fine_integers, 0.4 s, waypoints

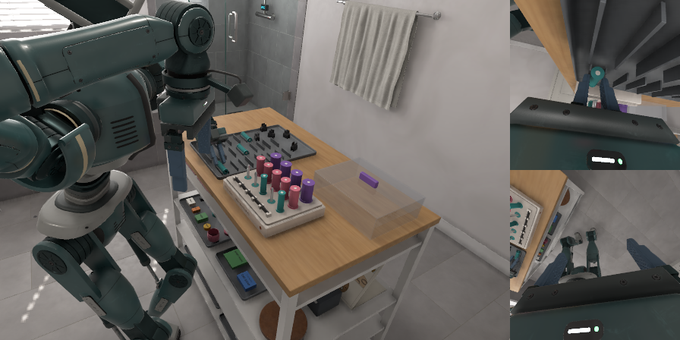R 349 -227 379, 0 0 -100, 0 -100 0, 110. L 231 349 32, 45 -54 -71, 77 64 0, 20. Base. Camera 518 -667 662, -12 84 -53, 98 18 5
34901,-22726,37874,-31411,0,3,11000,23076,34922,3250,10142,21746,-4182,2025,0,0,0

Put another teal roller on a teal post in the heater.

34915,-22727,37923,-31412,-1,1,11000,24000,34269,11025,14127,19029,-2238,0,7,7,0
